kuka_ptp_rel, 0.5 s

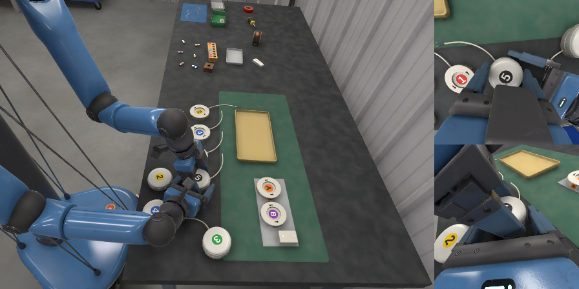R joints -2 9 88 64 -78 104, 547 -3 23, 23 88 -41, 97 -25 0, 87. L joints -27 19 100 -7 -101 18, 555 1 43, 33 -3 -94, -12 -99 -1, 74. Torso joints 650. Camera 616 -447 729, -3 65 -76, 99 14 8

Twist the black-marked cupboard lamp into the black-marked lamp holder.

R: PTP_REL {A1 -0.20, A2 0.11, A3 -0.96, A4 0.18, A5 0.52, A6 -0.65}
R: GRIP(73.2)
L: PTP_REL {A1 0.14, A2 -0.37, A3 -0.41, A4 0.07, A5 0.78, A6 -0.01}
L: GRIP(63.7)
